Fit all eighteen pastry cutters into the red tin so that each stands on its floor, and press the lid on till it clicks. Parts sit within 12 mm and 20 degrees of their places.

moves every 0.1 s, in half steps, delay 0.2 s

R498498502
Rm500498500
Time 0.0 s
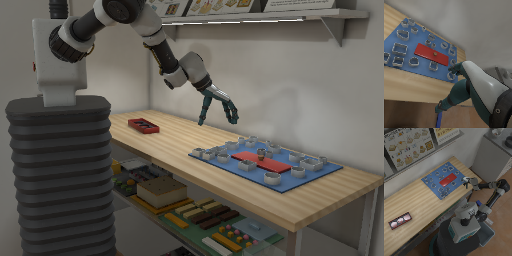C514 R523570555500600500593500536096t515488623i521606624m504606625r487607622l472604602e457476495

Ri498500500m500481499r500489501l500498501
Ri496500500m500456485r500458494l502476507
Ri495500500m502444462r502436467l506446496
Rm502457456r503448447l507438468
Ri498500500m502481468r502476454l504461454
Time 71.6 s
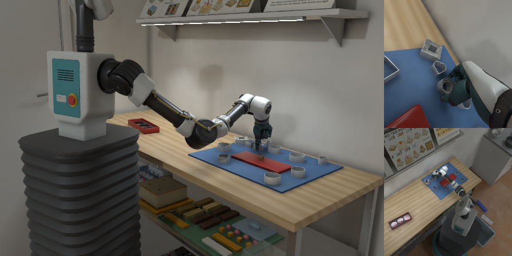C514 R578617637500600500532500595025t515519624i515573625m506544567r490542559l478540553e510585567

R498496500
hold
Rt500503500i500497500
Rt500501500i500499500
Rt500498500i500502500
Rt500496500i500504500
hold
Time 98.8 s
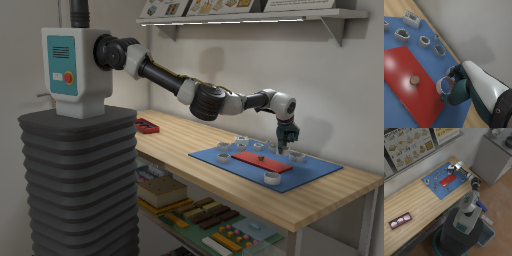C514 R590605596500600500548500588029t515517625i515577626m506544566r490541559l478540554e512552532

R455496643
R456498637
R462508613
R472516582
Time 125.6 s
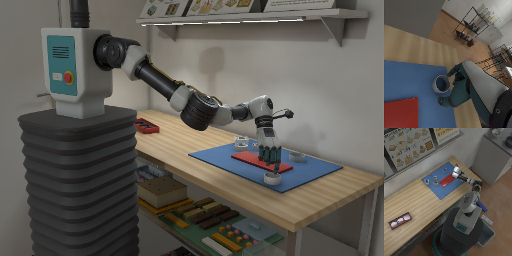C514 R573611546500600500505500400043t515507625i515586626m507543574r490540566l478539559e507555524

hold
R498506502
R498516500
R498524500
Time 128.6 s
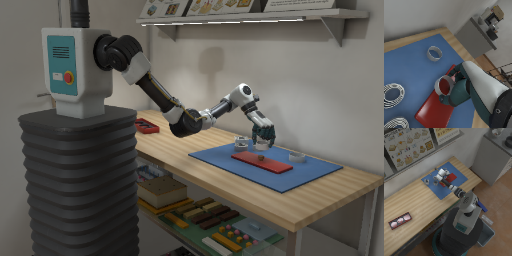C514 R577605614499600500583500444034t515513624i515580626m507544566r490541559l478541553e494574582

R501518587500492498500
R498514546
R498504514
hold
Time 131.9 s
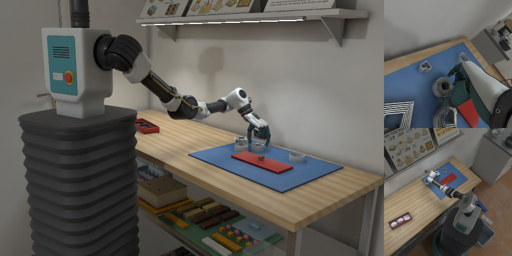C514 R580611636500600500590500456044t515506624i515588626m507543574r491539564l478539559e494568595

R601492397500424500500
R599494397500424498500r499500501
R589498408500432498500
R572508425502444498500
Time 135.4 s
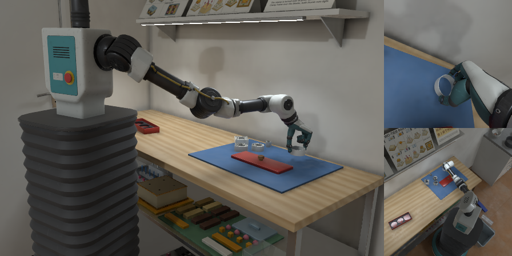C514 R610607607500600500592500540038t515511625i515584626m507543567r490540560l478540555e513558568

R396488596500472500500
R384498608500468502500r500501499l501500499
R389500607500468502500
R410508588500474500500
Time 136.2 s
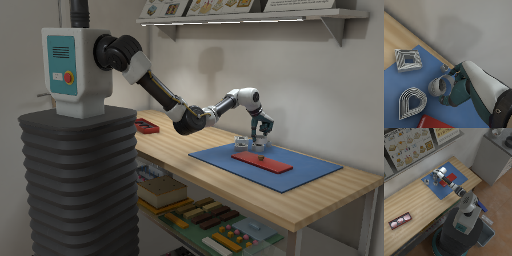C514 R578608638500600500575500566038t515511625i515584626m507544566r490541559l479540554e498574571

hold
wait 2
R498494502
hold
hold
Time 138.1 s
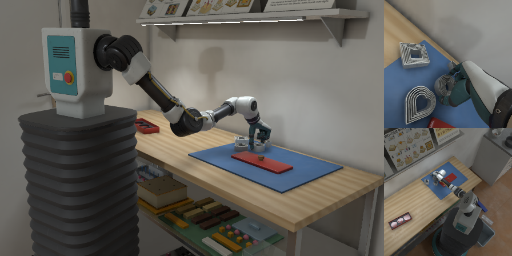C514 R577617638500600500575500566038t515511625i515584626m507544566r490541559l479540554e496576573

Rt500503500i500497500
Rt500501500i500499500
Rt500498500i500502500
Rt500496500i500504500
hold
Rt500497500i500501500m500500501r500500501l500500501
R498486500t500498500m500499504r500500502l500499502
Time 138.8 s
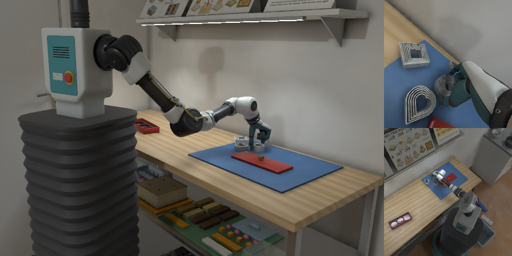C514 R577617638500600500575500566043t514508625i515588626m507544566r490541559l479540554e496576573

R498466500t500498500i500501500m500500505l500498503
R501452484500496500500t500510500i500490500m500499507r500499506l500499505
R508450455500492500500i500489500
R518462416500486500500
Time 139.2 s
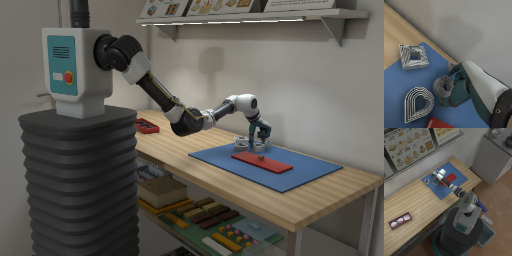C514 R577612637500600500575500567043t514507625i515587626m507544571r490541562l478539557e498575571

R526480381500482500500t500509500i500488500
R530492359500478500500t500509500i500489500
R531496353502476502500t500509500i500493500
R531496353502476502500t501501499i501496499
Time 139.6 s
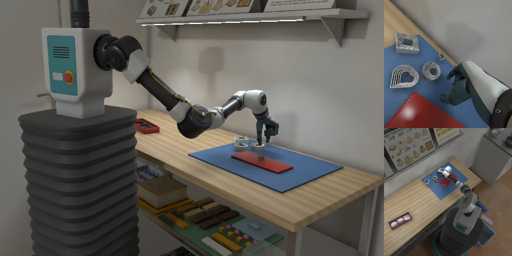C514 R583608615501600499566500575021t514520625i515571626m507543574r490540566l478539559e505567546

R532494359500476500500t501505498i501492498m500500498r500500498l501500499
R530494373500478500500t500502499i500497499m499500500r499500500l501500500
R523494398500484500500t500506499i500495499m500500498r500500498l501500499
R514494431500490500500t500504500m500500497r500500497l500500497
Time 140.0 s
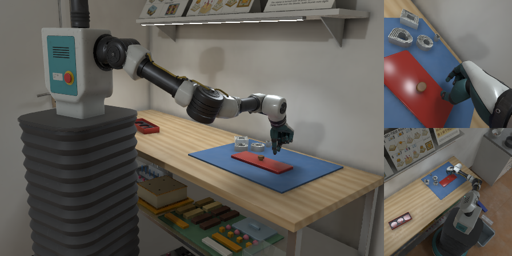C514 R590608586500600500552500586012t515526623i516563624m506543573r490540565l479539559e512544523

R503494468
Rt500502500i500498500m500500497r500500497
Rt500498501i499505501m500500502r500500502l500500502
Rr500501504l500500504
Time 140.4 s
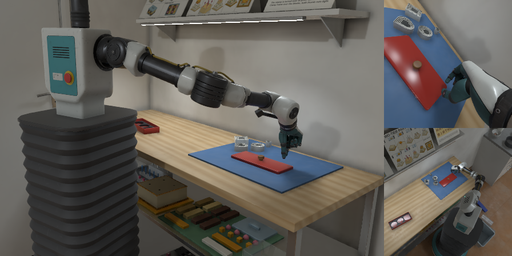C514 R592607577500600500548500588007t515530623i516561624m507543570r490540562l479539556e513537520

Rm500501503
Rm500500502r500500502
B500501503
B501503513
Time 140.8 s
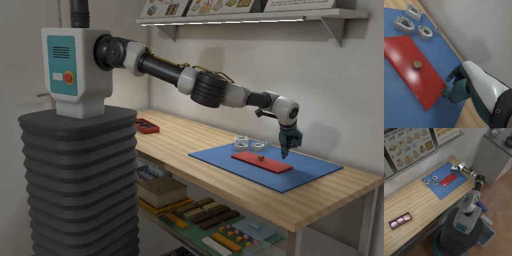C514 R592607577500600500548500588012t515528624i515566625m507544573r490541566l478539560e513537520

R496496501 B503506528
R495496503500500500500 B504509543
B505511555
B506513564
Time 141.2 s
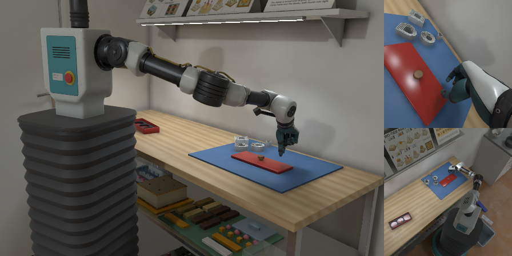C514 R591607594500600500541500591012t515527624i515566625m507543574r490540566l478539560e516537531

B507515569
B507515570
B506514568
B506513561
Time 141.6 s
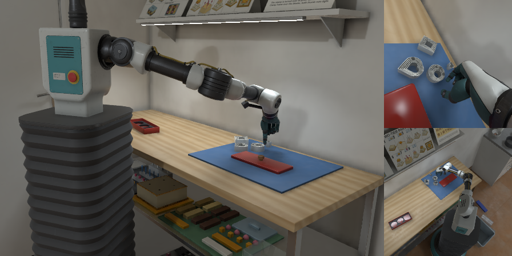C514 R580607637500600500522500598012t515527624i515566625m507543574r490540566l478539560e520537560

B505511552
B504508538
B502505523
hold
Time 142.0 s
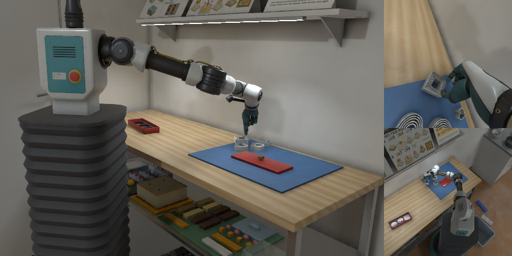C514 R565607669500600500506500600012t515527624i515566625m507543574r490540566l478539560e518537583

hold
hold
hold
hold
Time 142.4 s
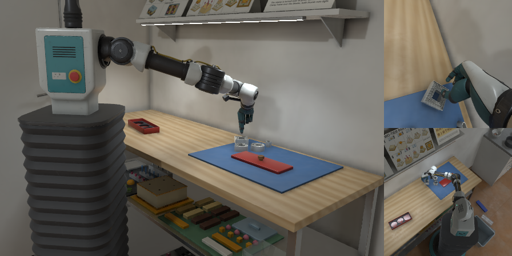C514 R564608671500600500505500600012t515527624i515566625m507543574r490540566l478539560e518537585

hold
hold
hold
hold
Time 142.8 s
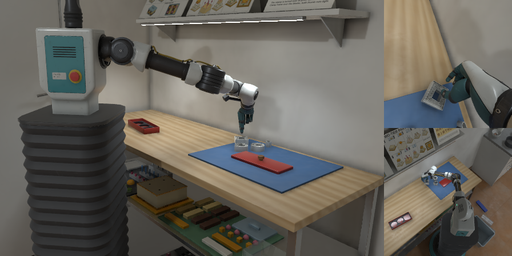C514 R564607671500600500505500600012t515527624i515566625m507543574r490540566l478539560e518537585

hold
R496500499
R494516497500502500500
R494534497
R496538497
R496530499
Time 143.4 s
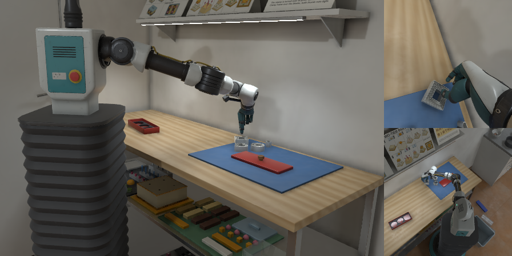C514 R563610671500600500505500600012t515527624i515566625m507543574r490540566l478539560e516541586

R496514499
hold
R496496497500502498500
Rt500505500i500496500
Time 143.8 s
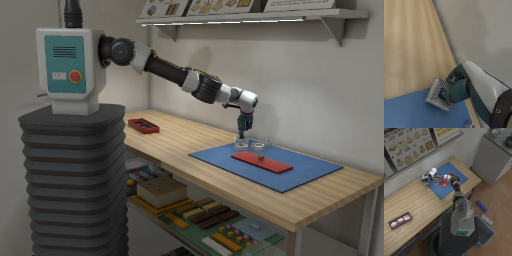C514 R563616671500600500505500600012t515527624i515566625m507543574r490540566l478539560e514546587

hold
Rt500505500
Rt500504500i501496500
Rt500504500i501496500
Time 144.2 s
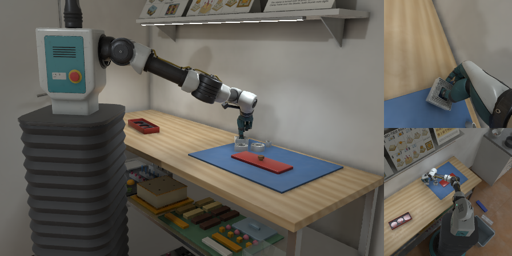C514 R563616671500600500506500600007t515531624i515563625m507543574r490540566l478539560e515546586

Rt500504500
Rt500504500i500496500
Rt500504500i500496500
Rt500505500i500496500
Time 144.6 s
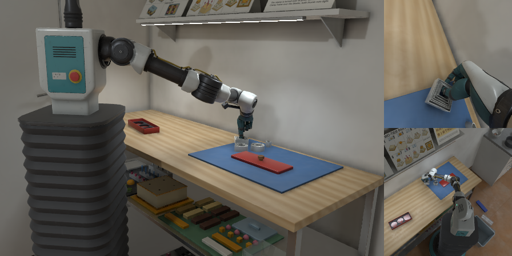C514 R563616671500600500506500600001t515536624i516560625m507543574r490540566l478539560e515545586

Rt499503500i500497500
Rt500504498i501496498l501500499
Rt501508497i502492497m500500498r500500497l501500497
Rt501512495i502488495m500500497
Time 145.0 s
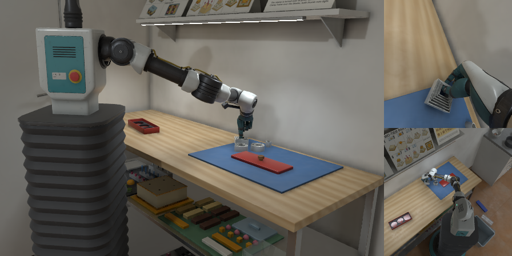C514 R563616671500600500506500600000t515538625i516557626m507543574r490540566l479539560e515545586

Ri501489496m500500497r500500497
Ri501489496m500500497r500500497l501500497
Rm500500497r500500497
Rm500500497r500500497
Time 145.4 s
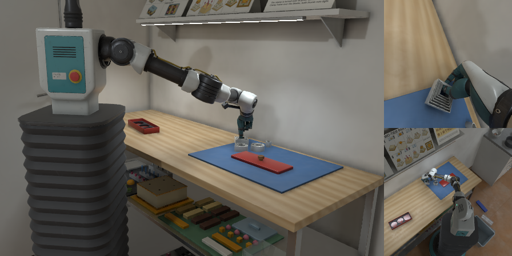C514 R563616671500600500506500600000t515539624i516556625m507543571r490540562l479539557e515546586

Rm500500497r500500497l500500498
R498488500t502511496m500500497l500500498
R498476500m500500497r500501497l500500498
R498464500m500500497l500501498
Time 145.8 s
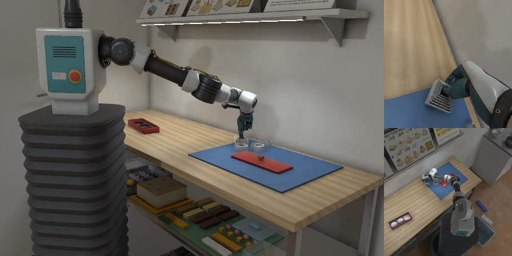C514 R563615671500600500506500600000t515539624i516556625m507543566r491540559l479539553e515545586

R496456497
R483452505500498500500m500501498r499501499
R459458515500494500500r499501499l500501499
R424472532500490500500r499501499
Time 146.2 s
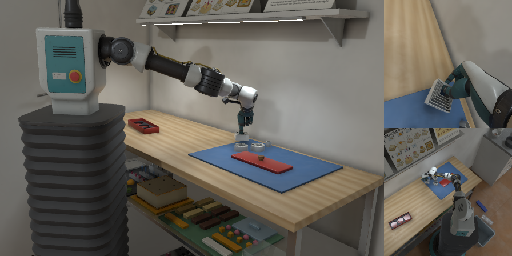C514 R563608671500600500506500600000t515539624i516556625m507544564r490541557l479540552e518536584

R391486546500486500500m500501499r500502499l500501499
R371494555500484500500
R366496558500482500500
R368496559500482500500
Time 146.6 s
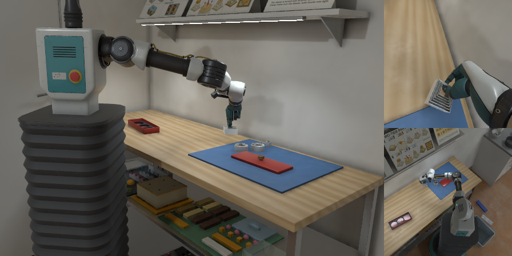C514 R543605680501600500496500600000t515539624i516556625m507545563r490543556l478542551e518535583

R368498559500482500500
R368498561500482500500
R368498561500482500500
R368498561500482502500
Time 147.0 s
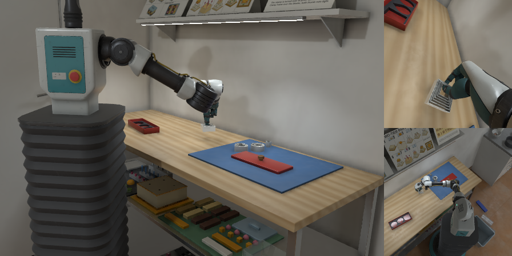C514 R516605692501600500484500599000t515539624i516556625m507545563r490543556l478542551e506561590

R366498560500482500500
R368498559500482500500
R366496558500482500500
R368498559500482500500
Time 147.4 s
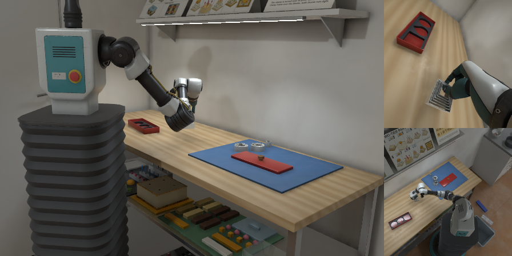C514 R488605705500600500471500596000t515539624i516556625m507545563r490543556l478542551e482581608

R368498559500482500500
R368498559500482500500
R369496557500482500500
R382496551500484500500i502489496
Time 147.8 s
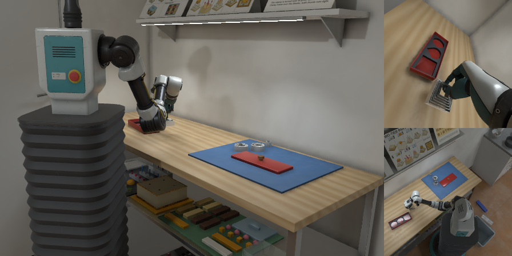C514 R461605717500600500459500591000t515539624i516556625m507545563r490543556l478542551e454586625

R408496539500488500500
R443496523500492500500
R474496510
R494496501
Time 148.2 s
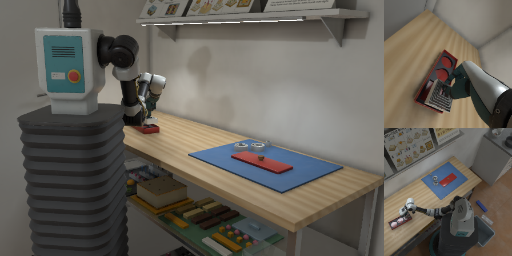C514 R442605726500600499451501587000t515539624i516556625m507545563r490543556l478542551e436583634

hold
hold
hold
hold
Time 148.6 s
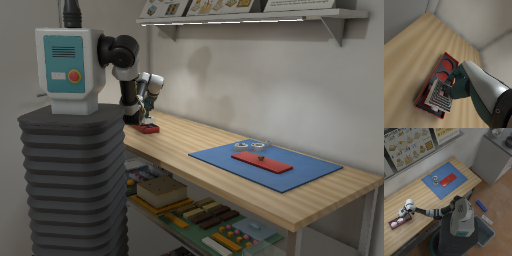C514 R441605726500600500450500587000t515539624i516556625m507545563r490543556l478542551e436582635

hold
R498498498
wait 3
R500502498509502497500
R501508496517504497500
R501512496519504497500
R501512496518504499500
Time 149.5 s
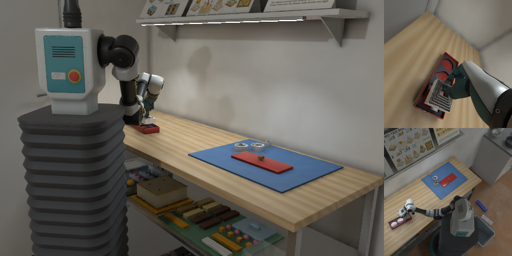C514 R442606726501600503451498587000t516539624i516556625m507545563r490543556l478542551e435584632

R498516498513504498500
R498520498504502499500
R498520500
R498518498
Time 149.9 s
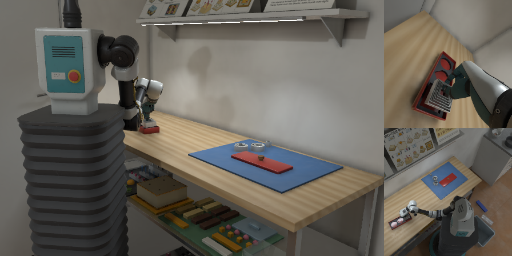C514 R442610726502599514453489588000t516539624i516556625m507545563r490543556l478542551e434587627

R495510493
R494504489
R495502491498500500500t502510497
R499506496496500501500
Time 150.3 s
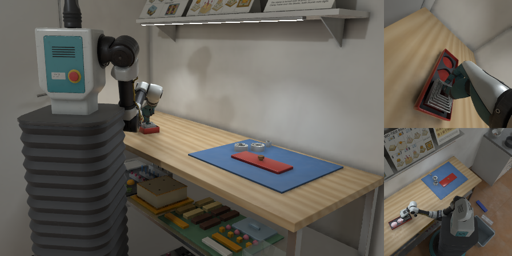C514 R442613726502599513453489588000t516539624i516556625m507545563r490543556l478542551e434588625

R499508504491500503500
R501510508485500504500
R501510506485500504500t501511496
R501508504487500504500
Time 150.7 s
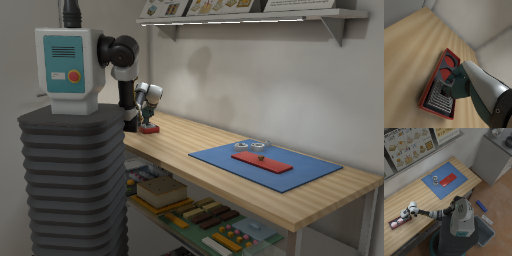C514 R442616725501600509453493588000t516539624i516556625m507545563r490543556l478542551e435587628

hold
hold
hold
Rt501505498i501494498
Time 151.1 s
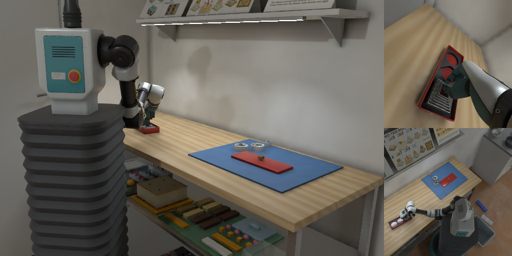C514 R442617726499600501454498589000t516539624i516556625m507545563r490543556l478542551e437585630

Rt500499500i500499500
Rt500498500i500502500
Rt500497500i500504500
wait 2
R498498498498500498500t500495500i499506500m500500502r500499502l500499501
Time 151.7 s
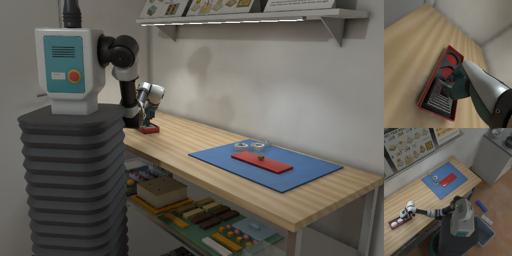C514 R442617726499600501454498589000t516536624i516558625m507545563r490543556l478542551e437585630

R499498494i498508501m500499506r500498506l500498505
R501498492498500498500t500493500i498511501m500499505r500498506l500499504
R501498492i498510501m499499507r500499503l501498504
R501500492t500494500i499512500m499501504r500500502l501499504
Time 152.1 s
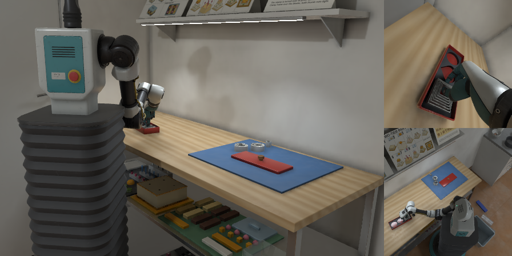C514 R442617725499600501454499589007t515532624i516563625m507545566r490541559l478540553e436585630

R501500492i499510500m499501503r500500502l501499504
R501500494t499495500i499511500m500500502l500501503
R501498494r500500502l500500502
Ri501497500r500500502l500500501
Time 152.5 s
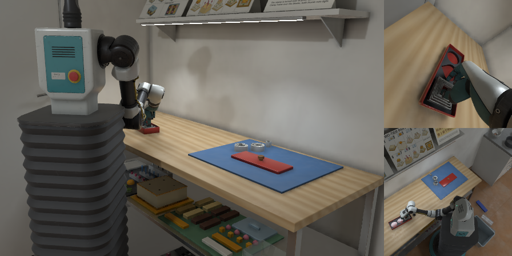C514 R443618724500600500454500589019t515526624i515574625m506545571r490541563l479539558e437586629

R498490498t500499500i501493500m500499502r500500502
R496480499i501492500
R496462501
R509452493t500503500i500503500
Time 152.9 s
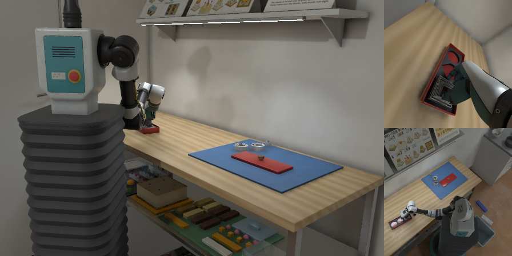C514 R443617724500600500454500589020t515523624i515574625m506544573r490541565l479539559e437586629

R532454477500504498500
R564468456500510500500
R594482439500516500500t500499500i500498500
R611492430500524500500t501503499i501492499m500500499r500500499l500500499
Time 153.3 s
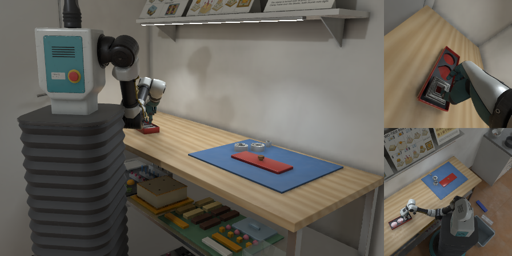C514 R448609721500600500455500589019t515526624i515575625m506543574r490541565l479539559e442587627

R616498426500534500500t500501500i500496500m500501500r500499501l501500500
R616498426500544500500i500497500
R614496428500552500500i499498501m500500501l500500501
R614496428500562500500
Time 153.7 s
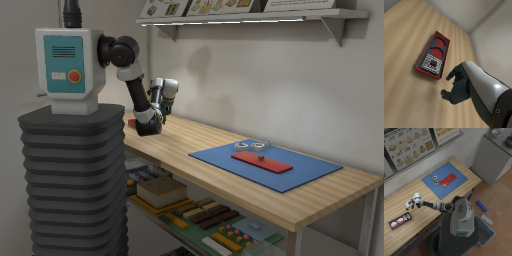C514 R471608707500600501474500597015t515527624i516570625m506544574r490540565l479539559e466589610

R614496428500572500500i500496500
R616496428500578500500t500504499r500501499l500500499
R613496430500584500500t500499500i500499500r500501500l501500500
R613498430500588500500t500503499i500495499m500500499r500500499l500500499
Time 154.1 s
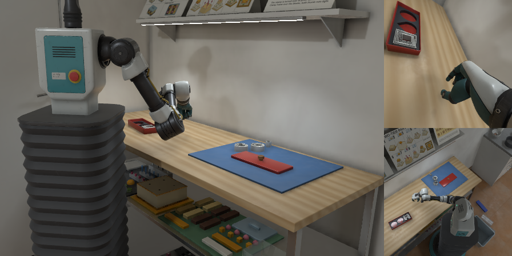C514 R496607692500600500521500598014t515527624i515568625m506543574r490540566l478539560e487581589

R609498431500590500500t501507499i501491498m500500497r500500497l500501498
R607498433500590500500t501511498i502488497l501500497
R607498431498592500500t500496501i500503501m500500501r500500501l500500501
R607498429498592500500t499494502i499507502l500500502
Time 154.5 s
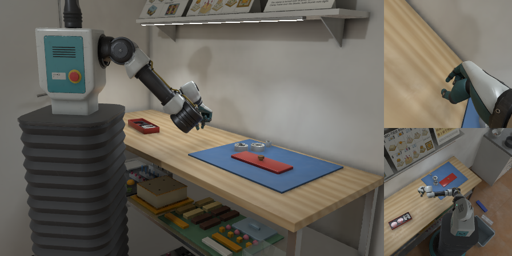C514 R519607678500600501574500567006t516532623i516561624m506543572r490540564l478539558e500568579

R607498429498592500500l500500502
R608496427498592500500
R606496425498590500500
R606496423498590500500
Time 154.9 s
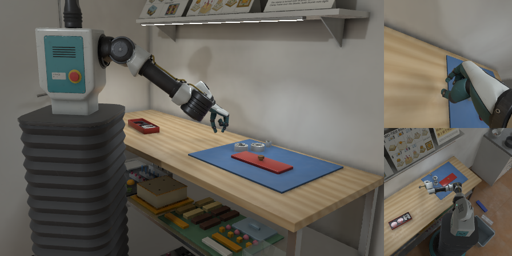C514 R542607663500600501600500509012t515528625i516566625m506543574r490540566l479539559e508558580

R608498423498592500500
R597506429500582500500
R573522443500564500500
R543526463498542500500
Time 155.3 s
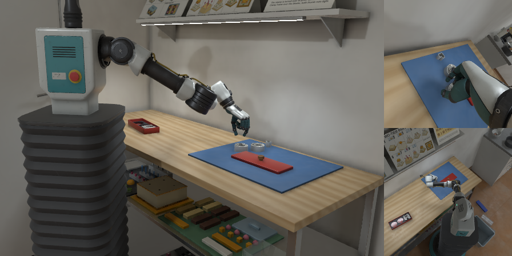C514 R565607648500600501585500447012t515528625i516566626m506543574r490540566l479539559e509556588

R515514484
R499502496
hold
hold
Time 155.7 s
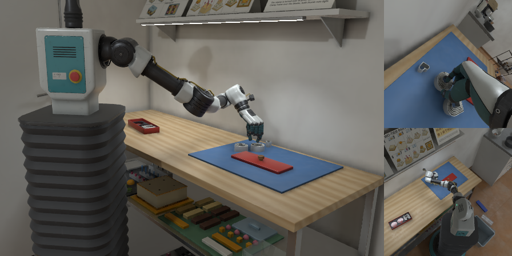C514 R574611642500600500570500428012t515528625i516566626m506543574r490540566l479539559e507559594

hold
hold
R496498501
hold
hold
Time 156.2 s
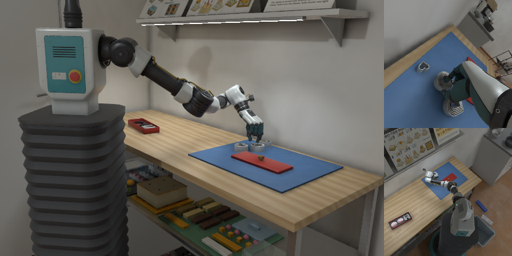C514 R574611642500600500570500428012t515528625i516566626m506543574r490540566l479539559e507560594

hold
R501502496
R501510494
R499518496
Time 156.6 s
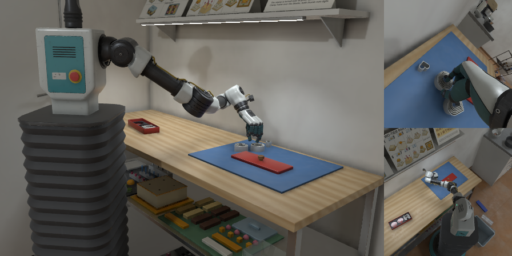C514 R574612642500600500570500428012t515528625i516566626m506543574r490540566l479539559e507560594

R498522500
R498514500
hold
hold
